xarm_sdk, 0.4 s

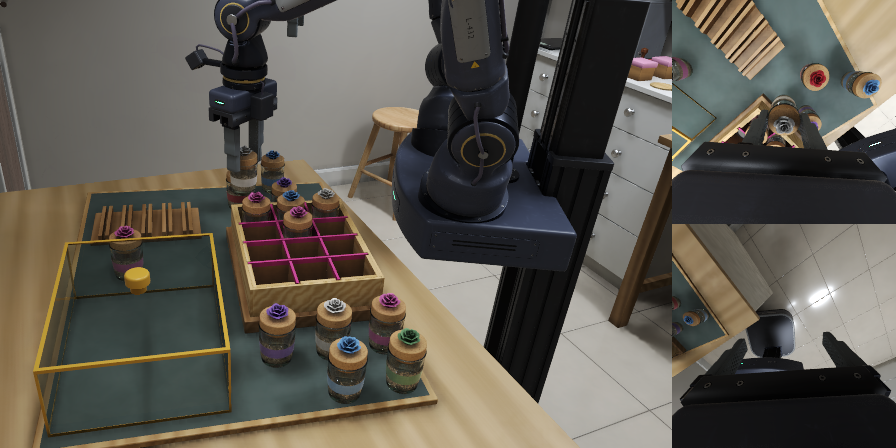R 414 -165 1124, 0 0 -100, 0 -100 0, 110. L 441 263 994, 0 -1 -100, -46 -89 1, 44. Base. Camera 266 1158 1384, 2 -87 -48, -100 -6 7
right.set_servo_cartesian([414.0, -164.8, 1123.8, -180.0, 0.1, 0.0])
right.set_gripper_position(850)
left.set_servo_cartesian([441.1, 262.7, 994.1, 179.6, -0.2, -27.5])
left.set_gripper_position(342)
base.move(0.0, 0.0, 0.0)

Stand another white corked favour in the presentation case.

right.set_servo_cartesian([414.2, -164.6, 1123.7, -180.0, 0.1, 0.0])
left.set_servo_cartesian([411.9, 333.1, 1050.3, 179.7, 0.3, -27.0])
left.set_gripper_position(266)
base.move(0.0, -0.1, 0.0)
